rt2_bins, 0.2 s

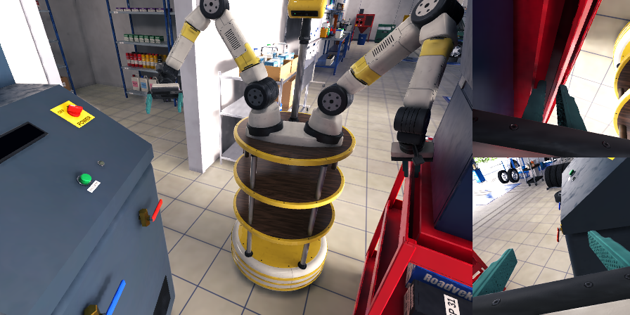R 306 -512 1066, 89 32 -34, 33 -94 -2, 110. L 314 421 918, -35 39 -85, -32 -91 -28, 18. Camera 1187 -22 1405, -85 -19 -50, -22 97 1

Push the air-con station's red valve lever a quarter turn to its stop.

0 128 128 128 128 128 128 0 126 130 123 127 126 128 255
